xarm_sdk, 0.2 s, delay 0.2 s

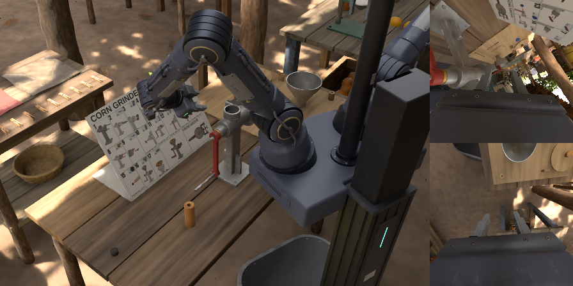R 409 -442 1151, 0 0 -100, 94 33 0, 52. L 331 284 1068, 28 -79 -55, 86 -4 50, 43. Base. Camera -682 829 1856, 66 -39 -64, -52 -86 -1
right.set_servo_cartesian([409.0, -441.9, 1150.9, -179.8, 0.2, 109.5])
right.set_gripper_position(399)
left.set_servo_cartesian([331.2, 284.0, 1067.8, 137.5, 42.0, 56.0])
left.set_gripper_position(333)
base.move(0.0, 0.0, 0.0)

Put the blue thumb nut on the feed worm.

right.set_servo_cartesian([409.0, -442.2, 1150.8, -179.9, 0.1, 109.5])
left.set_servo_cartesian([407.2, 199.6, 1052.2, 146.6, 19.3, 46.3])
base.move(0.0, -0.3, 0.0)
